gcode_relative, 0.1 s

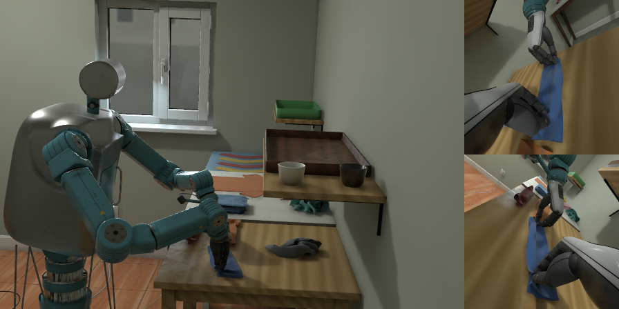R 528 -153 26, 0 1 -100, 33 94 1, 0, tips 14 39 125, 18 51 126, 6 49 126. L 507 26 23, 1 0 -100, -73 68 0, 0, tips 15 -42 123, 20 -55 125, 4 -52 123. Base. Camera 614 -1772 710, -4 98 -21, 100 4 4

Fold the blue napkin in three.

T2 G91 G1 X0.0 Y0.2 Z-0.3
